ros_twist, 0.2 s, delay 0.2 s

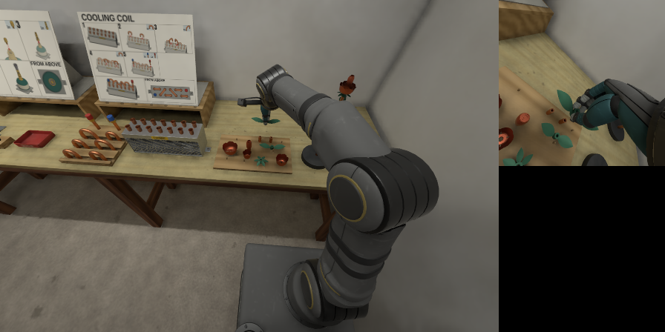R 533 147 140, 0 1 -100, 100 -8 0, 7, tips 13 30 105, 20 49 106, 6 49 106. Camera 14 165 547, 61 5 -79, 8 -100 0

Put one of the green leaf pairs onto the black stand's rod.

twist: {linear: {x: -0.043, y: -0.198, z: 0.091}, angular: {x: 0.02, y: 0.00, z: -0.21}}
gripper: {position: 0.000}
thumb: {thumb_x: 0.000, thumb_y: 0.000, thumb_z: 0.000}
index: {index_x: 0.000, index_y: 0.000, index_z: 0.000}
middle: {middle_x: 0.000, middle_y: 0.000, middle_z: 0.000}
